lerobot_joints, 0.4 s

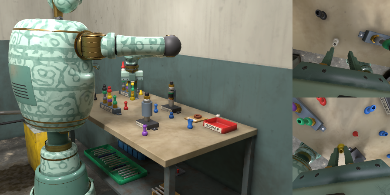R joints 96 47 -103 130 111 -97 69, 345 -175 980, -1 -1 -100, 70 -71 0, 18. L joints 87 52 -101 127 104 -96 90, 356 205 943, -1 0 -100, -26 -97 0, 44. Torso joints 369. Base. Camera -742 -1181 1347, 74 62 -25, 64 -77 -1
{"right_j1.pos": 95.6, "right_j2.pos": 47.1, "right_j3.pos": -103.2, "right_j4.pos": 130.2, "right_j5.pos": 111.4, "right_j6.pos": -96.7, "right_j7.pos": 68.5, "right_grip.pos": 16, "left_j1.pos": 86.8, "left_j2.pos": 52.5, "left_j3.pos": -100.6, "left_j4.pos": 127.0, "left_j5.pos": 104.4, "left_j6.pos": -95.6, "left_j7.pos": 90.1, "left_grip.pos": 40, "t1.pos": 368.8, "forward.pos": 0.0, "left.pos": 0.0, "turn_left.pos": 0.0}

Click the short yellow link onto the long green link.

{"right_j1.pos": 99.2, "right_j2.pos": 27.0, "right_j3.pos": -101.7, "right_j4.pos": 121.8, "right_j5.pos": 117.3, "right_j6.pos": -96.0, "right_j7.pos": 79.0, "right_grip.pos": 0, "left_j1.pos": 84.5, "left_j2.pos": 55.5, "left_j3.pos": -100.0, "left_j4.pos": 123.7, "left_j5.pos": 101.9, "left_j6.pos": -93.3, "left_j7.pos": 83.4, "left_grip.pos": 40, "t1.pos": 368.9, "forward.pos": 0.0, "left.pos": 0.0, "turn_left.pos": 0.0}
